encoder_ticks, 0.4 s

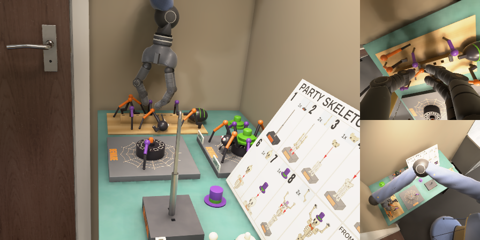R joints 95 10 -129 66 -64 28 -149, 881 -84 878, -19 -2 -98, 43 -90 -6, 22, tips 0 -23 177, 15 22 178, -15 22 178. Torso joints 807. Base. Camera 20 -826 1276, 75 55 -37, 61 -79 8
3131,2160,583,2797,1325,2362,355,22,0,-23,177,15,22,178,-15,22,178,807,0,0,2048

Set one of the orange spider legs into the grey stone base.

3120,2155,578,2790,1328,2358,356,23,0,-23,177,15,23,178,-15,23,178,807,0,0,2048
